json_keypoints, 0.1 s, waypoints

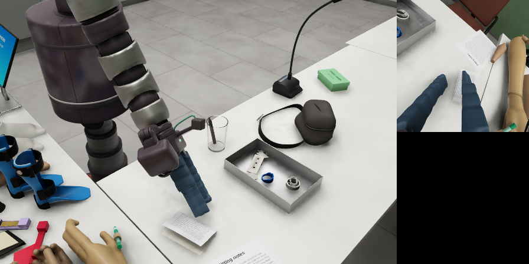R 413 -551 52, 48 -47 -74, -10 -87 48, 45. Camera 434 -1080 673, -4 80 -60, 100 5 0
{"arm": {"points": [355.4, -495.1, 141.4, 416.5, -522.8, 36.6, 409.9, -579.7, 68.2]}}

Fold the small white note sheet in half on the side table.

{"arm": {"points": [365.8, -513.0, 157.0, 414.1, -523.4, 42.5, 425.1, -583.5, 72.9]}}
